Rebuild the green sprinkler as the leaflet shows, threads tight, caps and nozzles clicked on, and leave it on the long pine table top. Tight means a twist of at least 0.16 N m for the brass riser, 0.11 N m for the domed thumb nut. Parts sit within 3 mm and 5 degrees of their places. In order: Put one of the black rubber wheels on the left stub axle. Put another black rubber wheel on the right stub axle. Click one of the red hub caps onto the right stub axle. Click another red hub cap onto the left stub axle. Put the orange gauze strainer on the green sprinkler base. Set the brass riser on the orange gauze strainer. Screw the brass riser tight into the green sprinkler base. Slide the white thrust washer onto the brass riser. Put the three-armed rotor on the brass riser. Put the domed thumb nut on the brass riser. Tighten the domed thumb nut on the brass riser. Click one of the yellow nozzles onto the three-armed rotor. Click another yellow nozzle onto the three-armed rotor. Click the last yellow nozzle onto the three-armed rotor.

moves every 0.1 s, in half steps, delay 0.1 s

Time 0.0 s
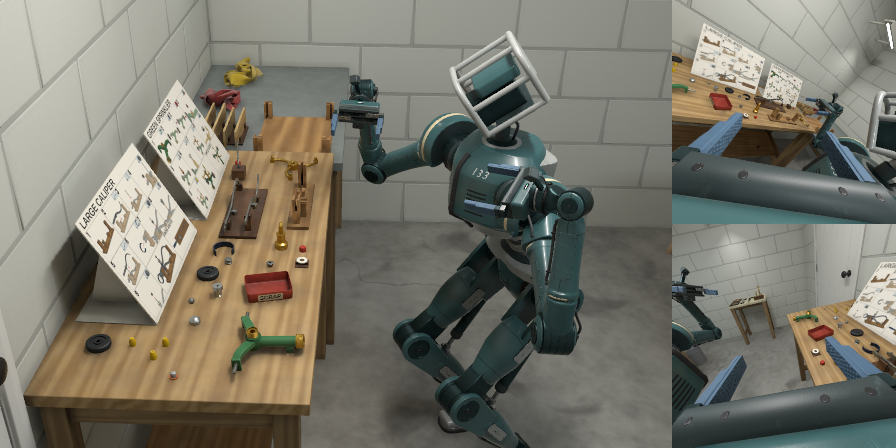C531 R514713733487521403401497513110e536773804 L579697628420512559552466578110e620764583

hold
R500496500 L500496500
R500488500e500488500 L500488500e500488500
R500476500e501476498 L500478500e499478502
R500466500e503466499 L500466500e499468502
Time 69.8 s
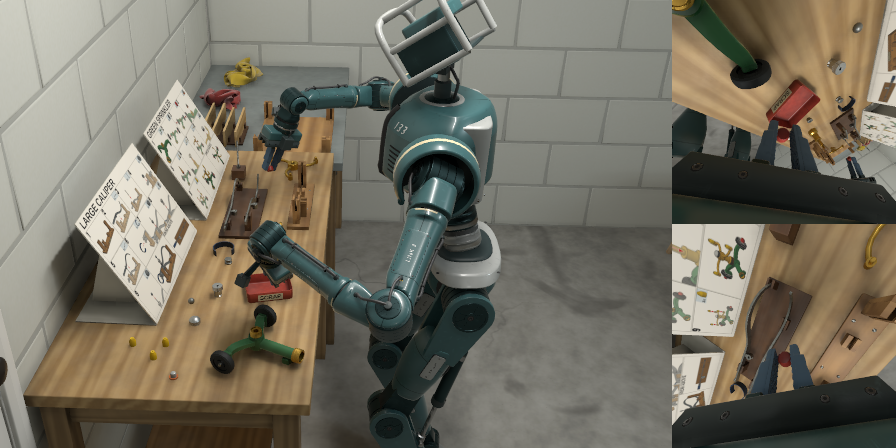C531 R453748748466594497579531552018e534709791 L464752616497581558435454561018e527723545

R503512379468520479500 L479482403512450448500
R506510378468520479500 L480482406512452448500
R507506376468520479500 L480482421510458457500
R510502373468520479500 L484486438506468466500
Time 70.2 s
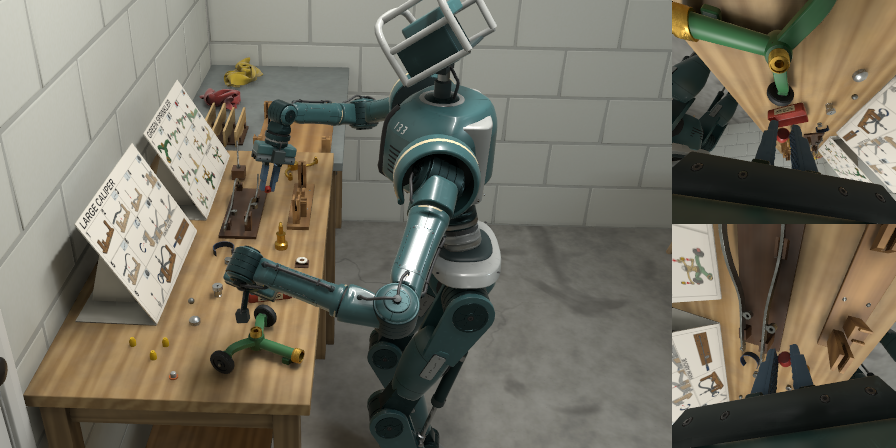C531 R454751721479595477591527531018e521719780 L459748595505574567405483526018e529718542

R515496371469522480500 L491492461503480479500
R520492371469522480500 L497498483502490490500
R521488374469520480500 L498500495
R521484374472518479500
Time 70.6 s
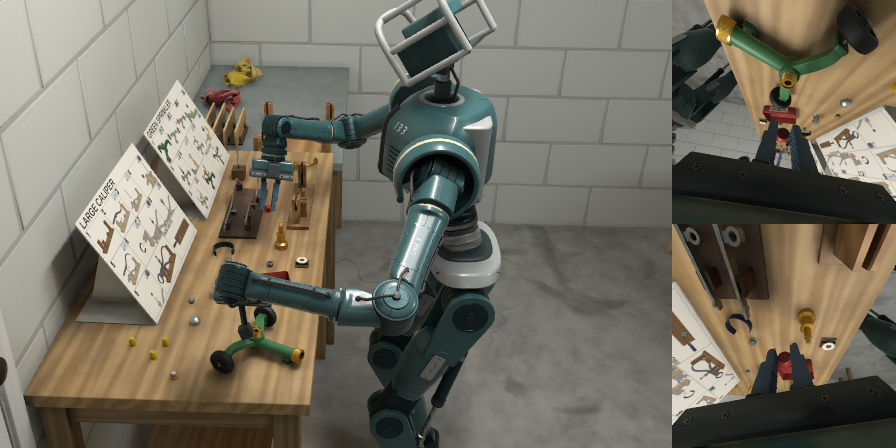C531 R457750693488590457598517510018e512728766 L457746585506571570400500508018e528716541

R519482384475518482500
R516484400479516484500
R514488429483510488500 L502500501
R509492456490506493500
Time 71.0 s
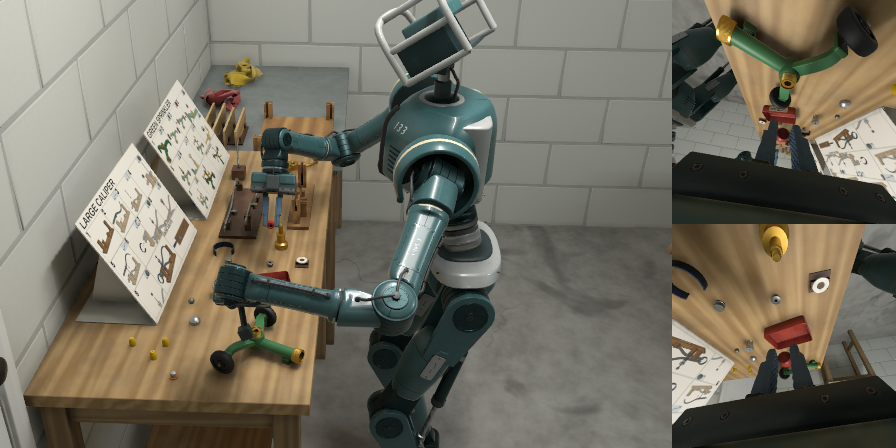C531 R461747667494581441600503494018e507734752 L456746585506571571400500508018e528716541

R503496479
R501498494498502499500
R500500500
hold
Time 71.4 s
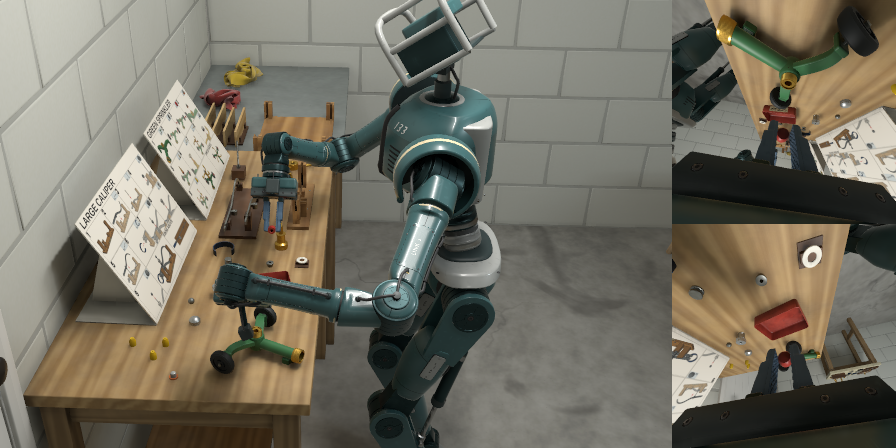C531 R462746661495578438600500491018e506736748 L457746585506571571400500508018e528716541

hold
B500502499
B499506496
B498510493
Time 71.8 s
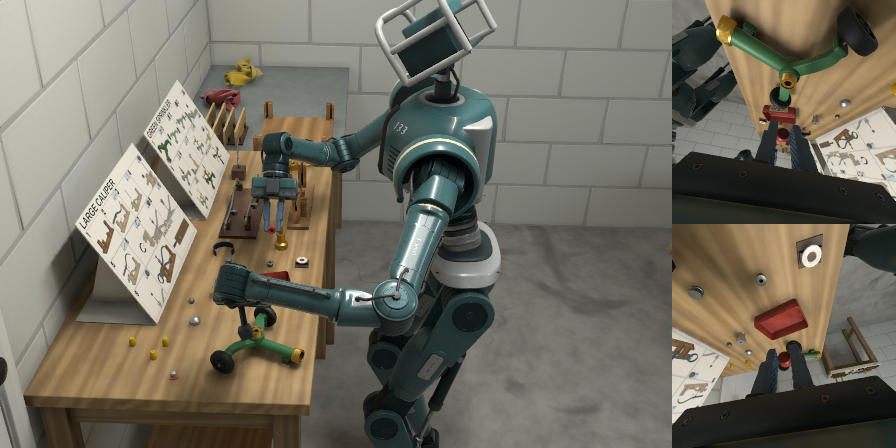C531 R462746661494578438600500491018e507736748 L456746585506571570400500509018e528716541

B497514490
B496518488
B496522486
B495525483
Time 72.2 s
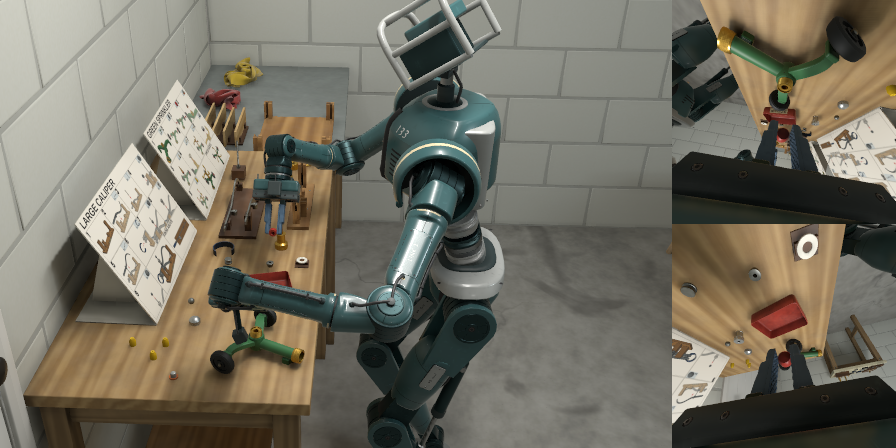C531 R463746657492578438599500488018e510736744 L455746582508571570401500512018e525716536

B494527481
B494530480
B494532478
B494534476
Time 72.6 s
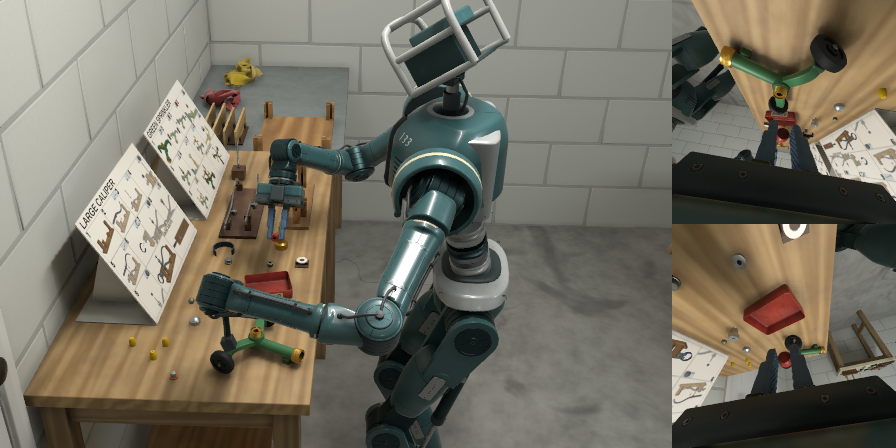C531 R464746651489578438598500482018e516736735 L452745576512571570402500518018e520716527

B493536476
B493537475
B493537475
B493537475
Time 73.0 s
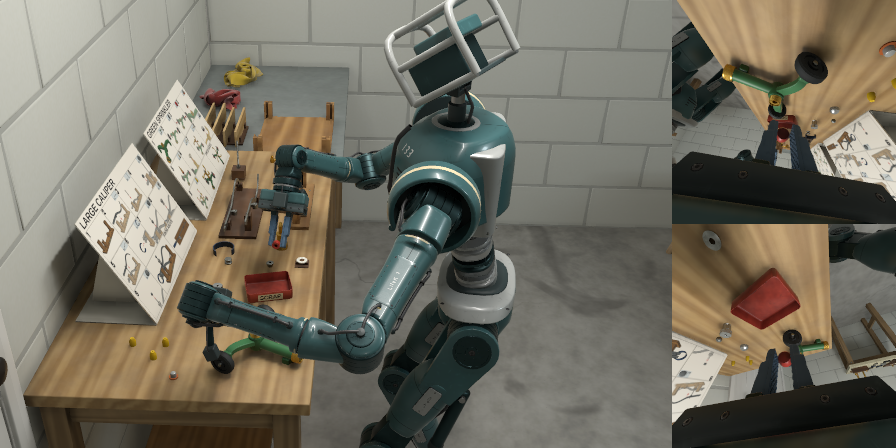C531 R466746642484578440597500474018e524736722 L448746569518571568403500525018e512716515

B493537475
B493536475
B493535476
B494533477
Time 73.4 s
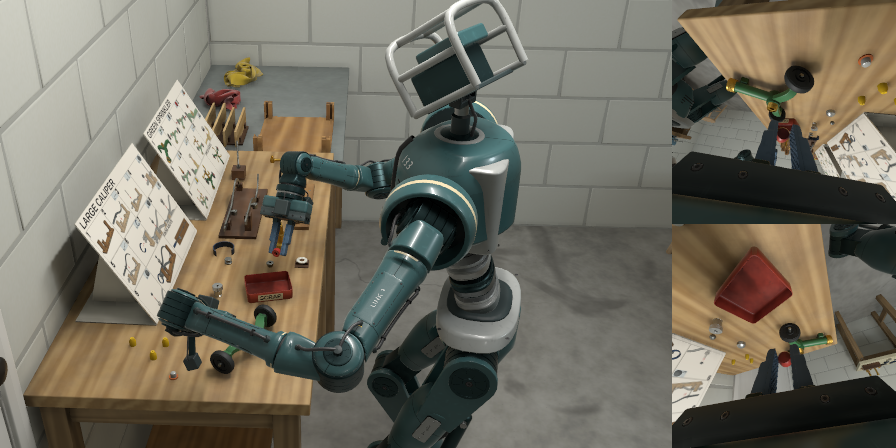C531 R467746634479578441594500467018e531736709 L443746562523571567406500533018e502716503

B494531479
B495528481
B495526482
B495523484
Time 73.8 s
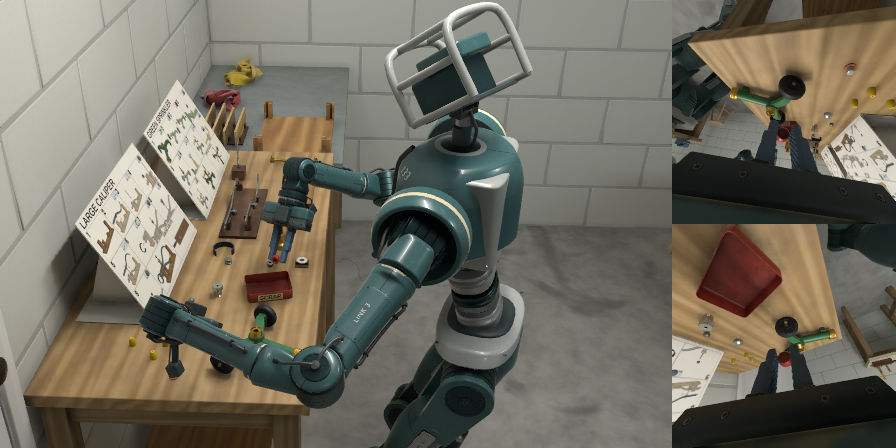C531 R467746627476578443592500461018e536736697 L439746557527571565408500539018e494716494

B496519487
B497515490
B498511492
B498508495
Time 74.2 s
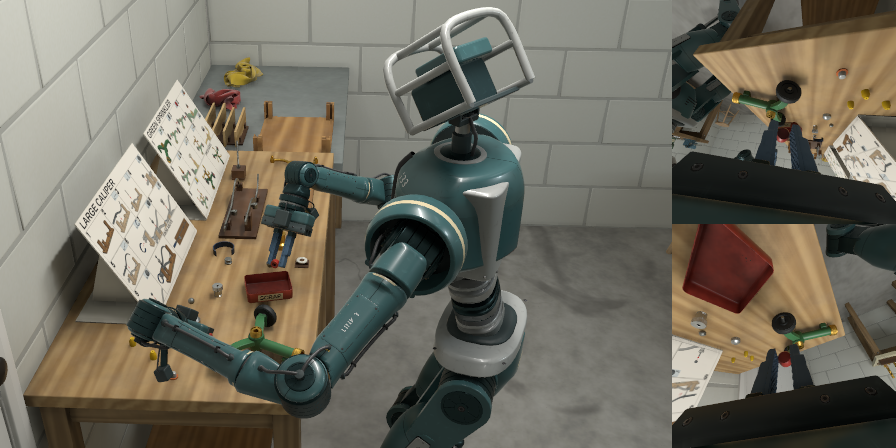C531 R467746623473578443590500457018e539736690 L436746554530571564409500542018e488716488

B499504497
hold
hold
hold
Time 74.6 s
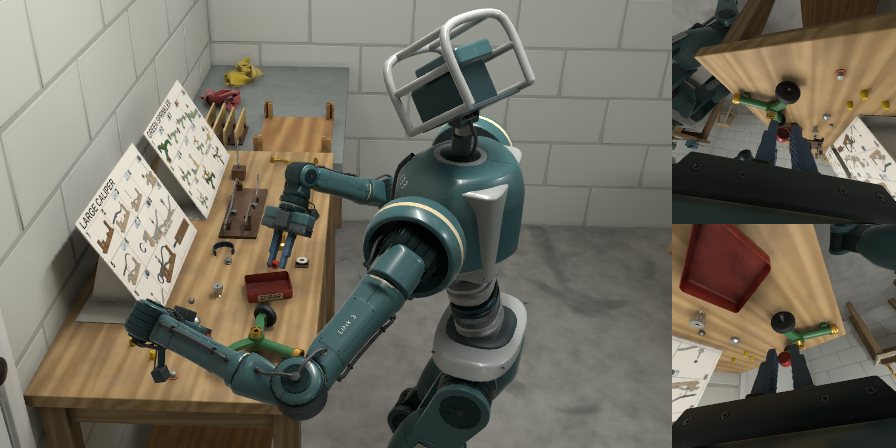C531 R467746622473578444590500456018e539736688 L435746553530571564410500543018e486716487

hold
R500512500 L499512502
R501528503 L498528504
R500550504 L499550506
